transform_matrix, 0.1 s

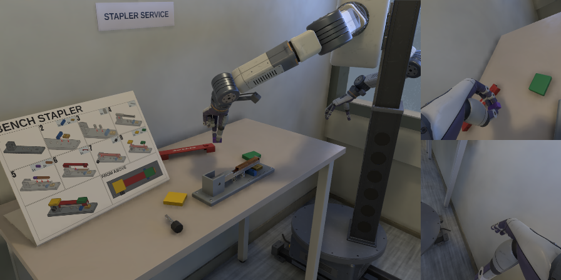R 100 -380 710, 0 0 -100, 97 26 0, 96, tips 15 -12 123, 21 106 124, 4 106 125, -13 107 122, -28 104 102. L 407 587 894, 9 4 -100, -54 84 -1, 9, tips 15 -36 124, 24 -59 125, 7 -60 125, -10 -41 57, -22 -42 51. Base. Camera -40 1607 1339, 39 -84 -38, -91 -42 0
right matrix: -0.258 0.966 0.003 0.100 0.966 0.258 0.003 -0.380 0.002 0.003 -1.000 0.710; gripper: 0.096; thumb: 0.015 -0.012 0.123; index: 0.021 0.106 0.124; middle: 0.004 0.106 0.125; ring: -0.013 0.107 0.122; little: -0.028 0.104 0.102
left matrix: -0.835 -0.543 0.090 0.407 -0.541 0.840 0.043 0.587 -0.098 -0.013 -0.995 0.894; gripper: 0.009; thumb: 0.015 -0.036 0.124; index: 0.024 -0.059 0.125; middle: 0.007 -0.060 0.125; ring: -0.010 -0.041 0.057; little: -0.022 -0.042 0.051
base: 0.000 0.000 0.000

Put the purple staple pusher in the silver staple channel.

right matrix: -0.258 0.966 0.002 0.100 0.966 0.258 0.003 -0.380 0.002 0.002 -1.000 0.710
left matrix: -0.685 -0.724 0.082 0.369 -0.722 0.690 0.055 0.631 -0.096 -0.021 -0.995 0.903; gripper: 0.000; thumb: 0.017 -0.045 0.121; index: 0.023 -0.054 0.124; middle: 0.006 -0.056 0.123; ring: -0.010 -0.043 0.056; little: -0.021 -0.042 0.051
